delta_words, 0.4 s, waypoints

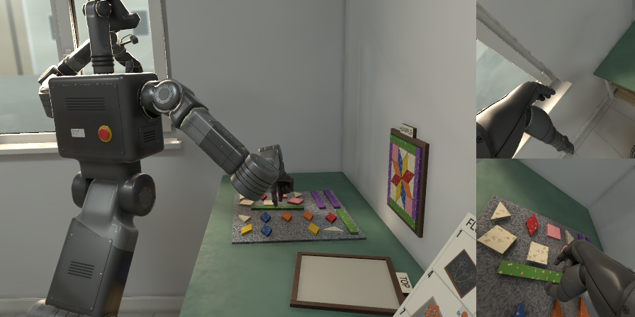R 126 485 1341, 0 100 0, 42 0 91, 24, tips 15 20 124, 15 74 125, 7 43 74, -10 40 66, -22 39 60. L -429 48 1609, 0 100 0, -39 0 -92, 96, tips 15 12 123, 21 -106 124, 4 -106 125, -13 -107 122, -28 -104 102. Base. Camera 527, -1 23 97, 100 4 0

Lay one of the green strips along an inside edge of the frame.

R left 3 down 14 ccw 1 tipright 1 close 8t500501500i500499500m500500500r500500499l501500500 L right 0 tipaway 0 B500500500
